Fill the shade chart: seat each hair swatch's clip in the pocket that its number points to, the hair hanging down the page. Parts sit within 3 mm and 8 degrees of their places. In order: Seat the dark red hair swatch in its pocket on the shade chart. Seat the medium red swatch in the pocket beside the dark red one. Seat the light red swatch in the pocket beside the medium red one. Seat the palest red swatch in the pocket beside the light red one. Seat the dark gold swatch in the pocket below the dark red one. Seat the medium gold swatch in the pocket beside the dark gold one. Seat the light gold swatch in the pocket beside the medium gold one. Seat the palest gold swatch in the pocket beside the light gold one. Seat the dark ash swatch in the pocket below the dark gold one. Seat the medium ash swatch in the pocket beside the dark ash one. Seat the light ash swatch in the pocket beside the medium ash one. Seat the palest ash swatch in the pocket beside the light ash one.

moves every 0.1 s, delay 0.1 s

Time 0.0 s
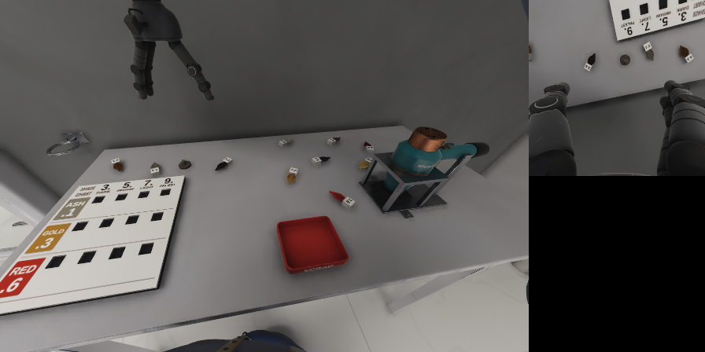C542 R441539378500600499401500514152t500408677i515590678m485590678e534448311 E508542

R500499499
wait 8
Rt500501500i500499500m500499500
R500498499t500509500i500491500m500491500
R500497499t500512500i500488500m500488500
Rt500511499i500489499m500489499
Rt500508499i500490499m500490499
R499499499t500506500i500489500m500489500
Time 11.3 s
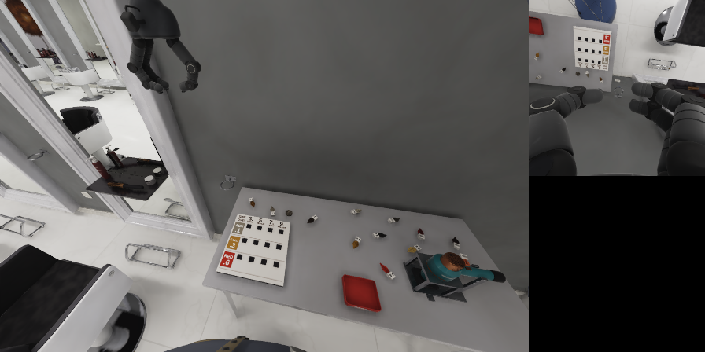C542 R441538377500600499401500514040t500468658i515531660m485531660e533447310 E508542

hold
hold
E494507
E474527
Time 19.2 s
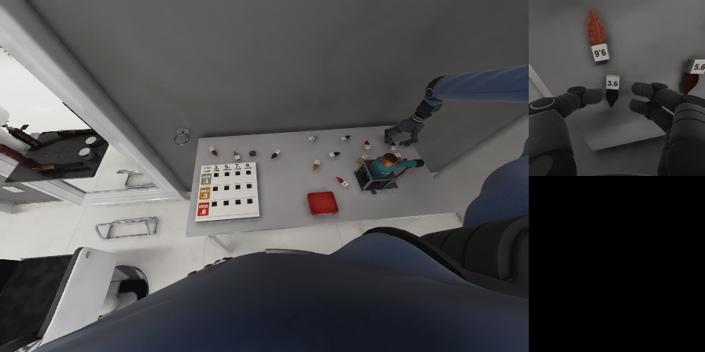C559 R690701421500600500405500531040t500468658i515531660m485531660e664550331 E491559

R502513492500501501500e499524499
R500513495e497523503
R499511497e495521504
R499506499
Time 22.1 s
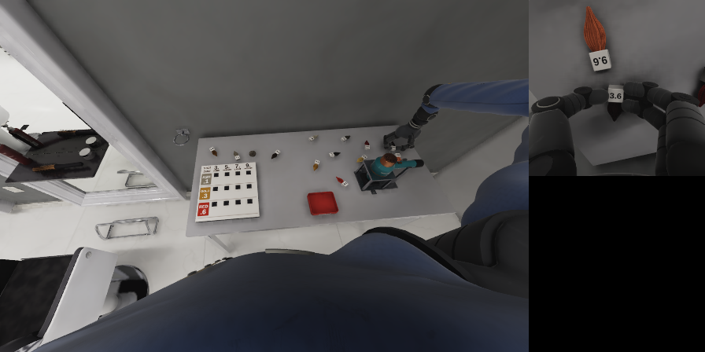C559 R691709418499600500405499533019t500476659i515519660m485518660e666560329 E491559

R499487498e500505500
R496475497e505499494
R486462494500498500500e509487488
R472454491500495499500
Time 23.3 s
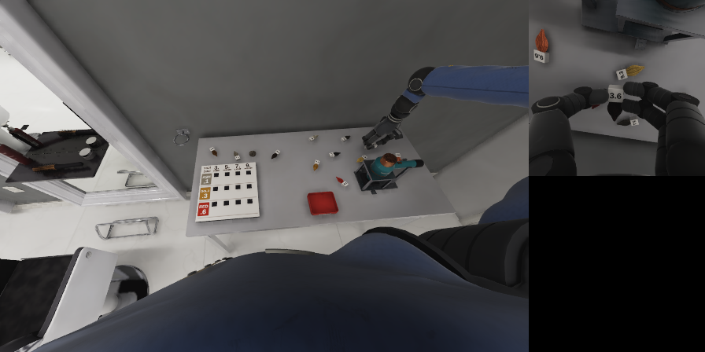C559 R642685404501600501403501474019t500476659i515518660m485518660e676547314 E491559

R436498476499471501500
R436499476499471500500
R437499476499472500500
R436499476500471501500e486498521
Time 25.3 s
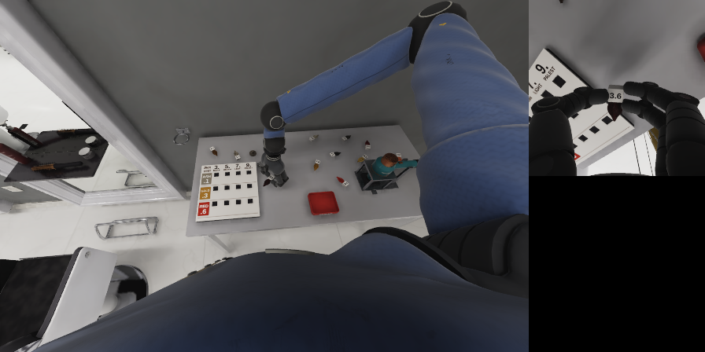C559 R506686354500600501577501437019t500476659i515518660m485518660e601549376 E491559

R436501477500472501500
R438501477500472500500e431503510
R438501477500473500500
R437503477501476501500
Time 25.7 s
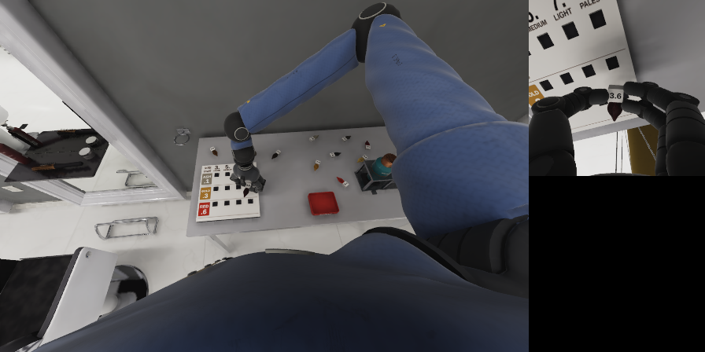C559 R479688345500600500597501475019t500476659i515518660m485518660e570552383 E491559

R438505477501480501500
R439507477500485501500e436510494
R444512479500490501500
R453516483500494501500
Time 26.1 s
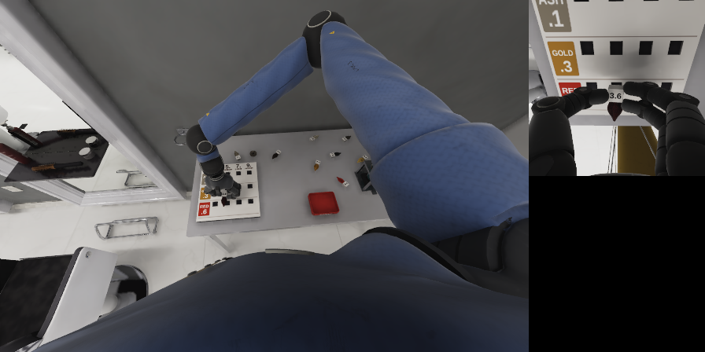C559 R453691336499600500600501503019t500476659i515518660m485518660e539555382 E491559

R470517489
R486517494
R496513498
R499508499
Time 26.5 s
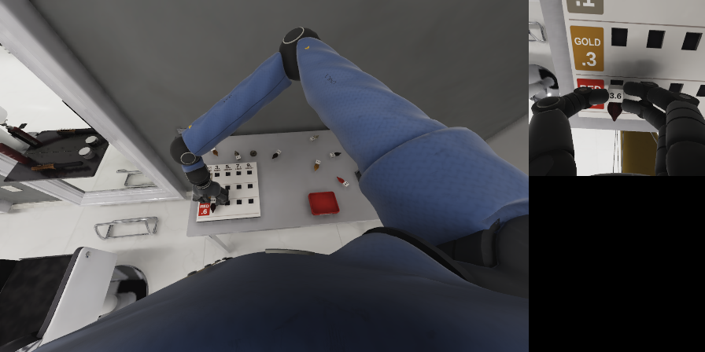C559 R442700332499600500600501506019t500476659i515518660m485518660e525563379 E491559

hold
hold
hold
hold
hold
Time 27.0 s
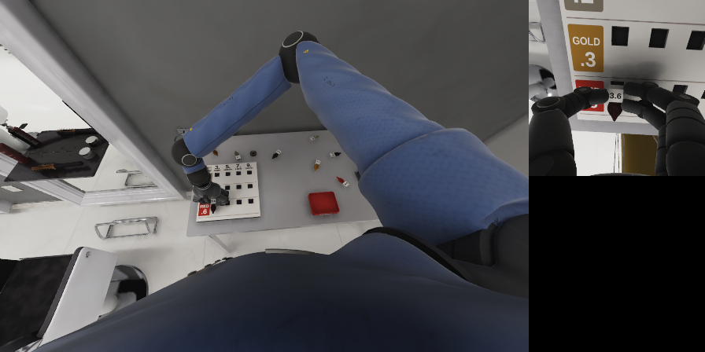C559 R441700332498600500600502506019t500476659i515518660m485518660e525564379 E491559

R500500499
hold
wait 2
R500503499
R501506499
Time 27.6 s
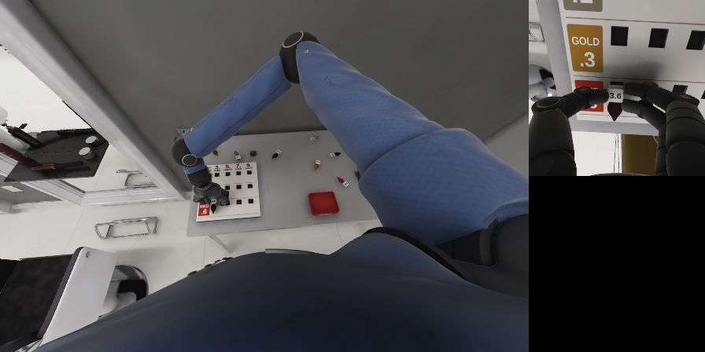C559 R442701332498600500600502506019t500476659i515518660m485518660e525564379 E491559

R501508499
R500508499
R499508498
R499506498
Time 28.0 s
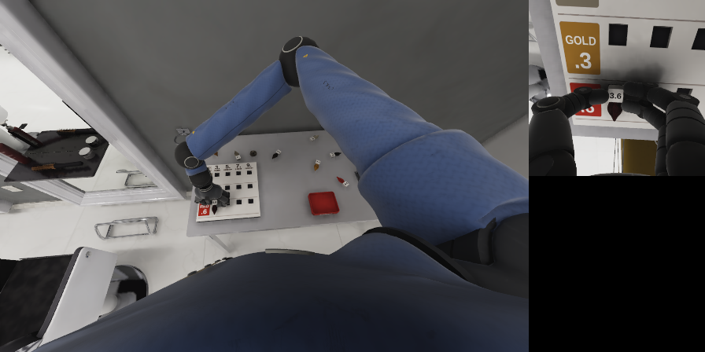C559 R442705332498600500600502506019t500476659i515518660m485518660e525567379 E491559

hold
hold
Ri500498500m500499500
R499499500t500501499i500499500
Rt500499500i500501500m500501500
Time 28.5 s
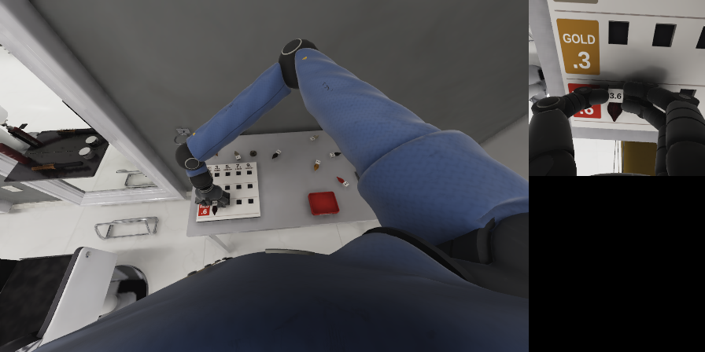C559 R442706332498600500600502506019t500476659i515519660m485518660e525568379 E491559

Rt500498500i500502500m500502500
Rt500497500i500504500m500504500
R500497499t500495500i500505500m500505500
R500489499t500492501i500510500m500510500
R503478500t500494500m500509500
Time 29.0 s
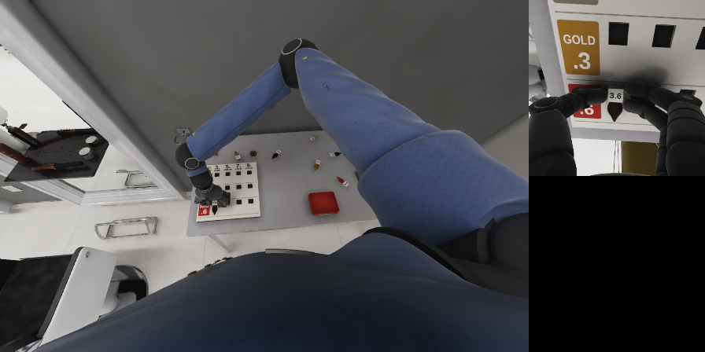C559 R442705332498600500600502506027t500473659i515522660m485522660e525568379 E491559

R516470505t500497500
R532467512e538472510
R547478519499501500500e553476510
R556491524
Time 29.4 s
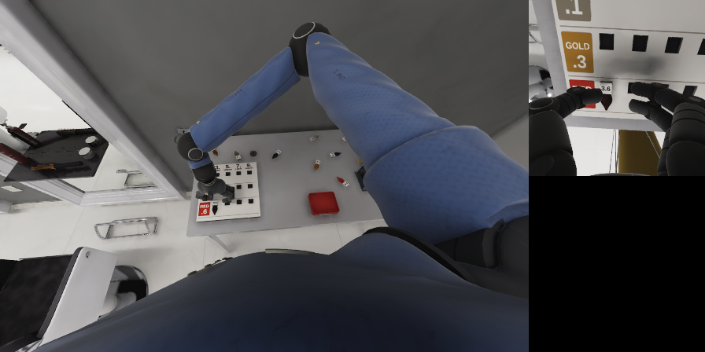C559 R450694335498600501600502506041t500467659i515530660m485530660e534558382 E491559

R559498525500502499500
R559498525500503499500
R559499524500503499500e568490499
R559499524500503499500e567490495
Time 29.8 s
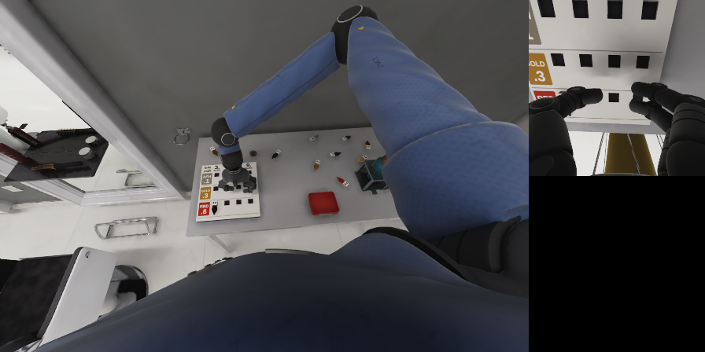C559 R474691346498600500600502503041t500467659i515531660m485531660e561553383 E491559

R559499524500503499500e567491492
R559499525500503499500e566492488
R559498525500503499500e564491484
R559499524500503499500
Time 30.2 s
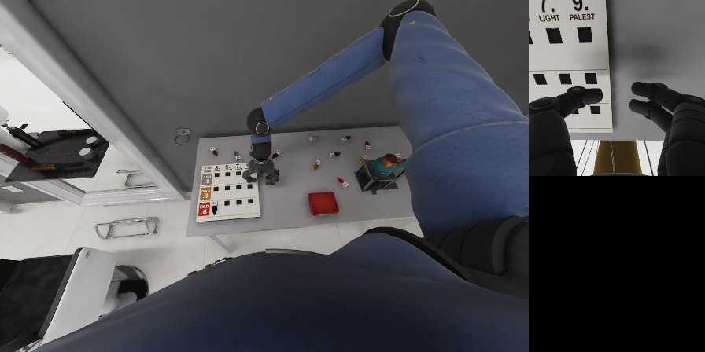C559 R500692357498600500600502499041t500467659i515531660m485531660e590549379 E491559

R559498524500503499500
R559498525500503499500e559493475
R558498525501503499500e554491474
R558499525501503499500e551492472
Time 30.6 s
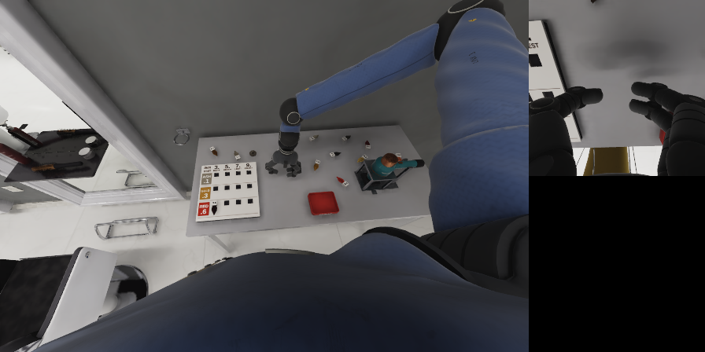C559 R527692368499600499600501494041t500467659i515531660m485531660e617545370 E491559

R559499524500503499500e549495470
R560498524500503499500e548496468
R559496526501503500500e541494470
R558499524500503499500e541506468
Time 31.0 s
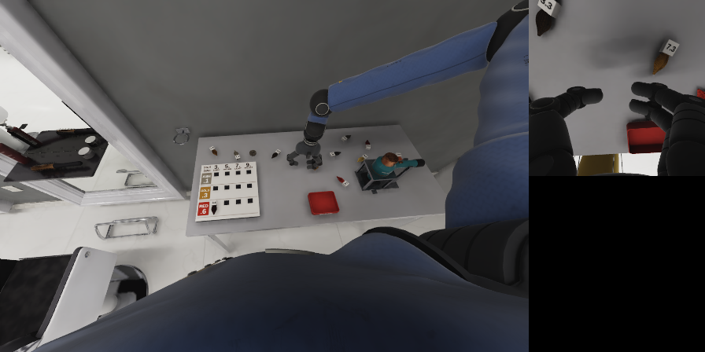C559 R553690379499600500599501490041t500467659i515531660m485531660e638541356 E491559

R558499525500503499500e545524462
R559499524500503499500e541524463
R560498525501503499500e530508470
R559498525501503499500e525506474
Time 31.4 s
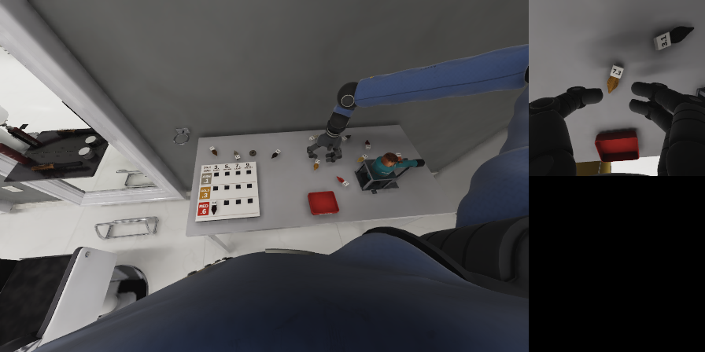C559 R579691390499600499599501485041t500467659i515531660m485531660e656547341 E491559

R558498524501503499500e521512475
R559497524501503499500
R559498525501503499500
R559499525500503499500
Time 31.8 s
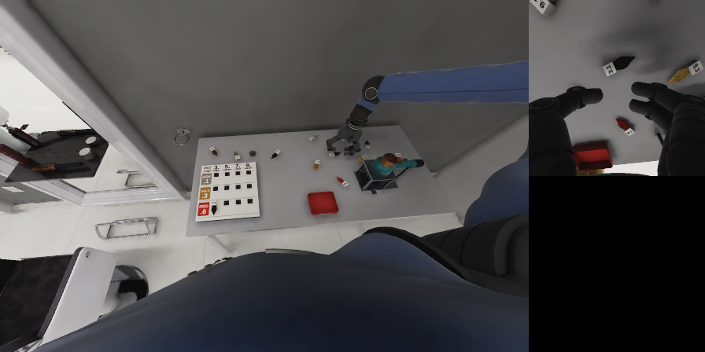C559 R605691401499600500598501481041t500467659i515531660m485531660e666550330 E491559

R558498525500503499500
R558498525501503499500e502499498
R558499524
R556501523501501498500
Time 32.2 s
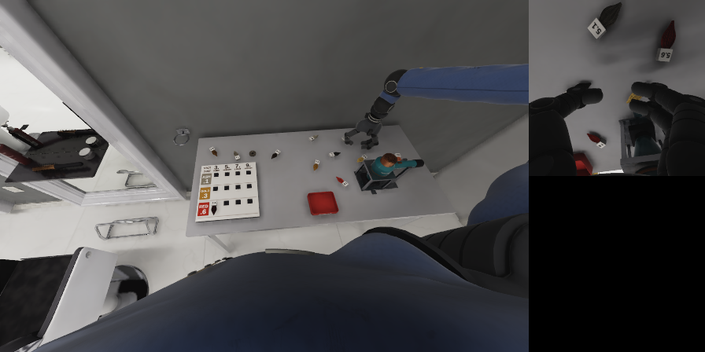C559 R631692412499600499597501477041t500467659i515531660m485531660e669550326 E491559

R548512519
R535523515501501499500
R519526508
R505520502
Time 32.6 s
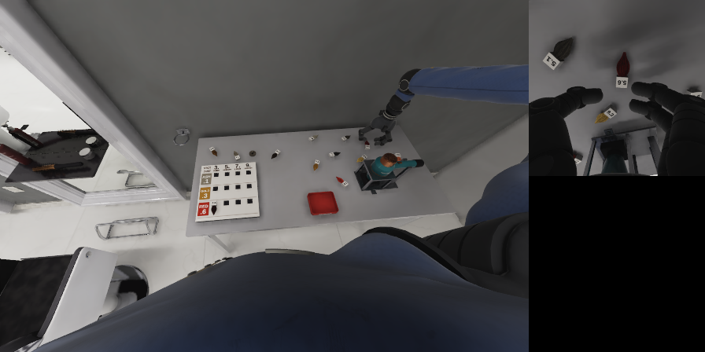C559 R653697421499600499597500475041t500467659i515531660m485531660e666553329 E491559

R500510499
hold
R498499498
hold
